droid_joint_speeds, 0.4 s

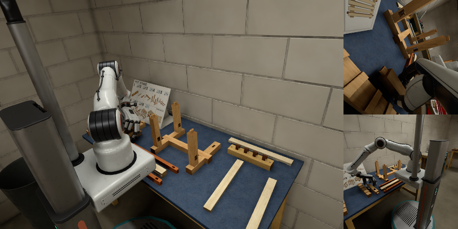R joints -52 65 69 -148 -112 -11, 359 385 38, -50 -2 -87, 3 -100 0, 30, tips 21 41 176, 34 91 178, 9 92 178, -14 58 82, -30 58 74. Torso joints 588. Base. Camera -234 -681 804, 60 64 -47, 69 -72 -10

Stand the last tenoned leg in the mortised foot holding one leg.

[0.14, -0.46, 0.39, 0.12, 0.04, 0.23, 0.89, 0.000, 0.000, 0.000, 0.000, 0.000, 0.000, 0.000, 0.000, 0.000, 0.001, 0.004, -0.005, -0.001, 0.002, -0.004, 0.000, 0.000, 0.000, 0.000]
